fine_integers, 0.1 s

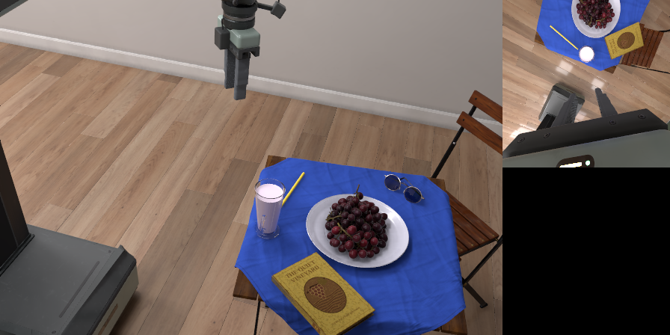R 721 11 1141, -2 -4 -100, 67 -74 1, 40. Camera 1030 -951 1743, -21 75 -63, 95 29 4
72114,1080,114052,29074,11169,-466,4007

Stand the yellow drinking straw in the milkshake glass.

74210,6100,114031,28322,12916,-440,4007
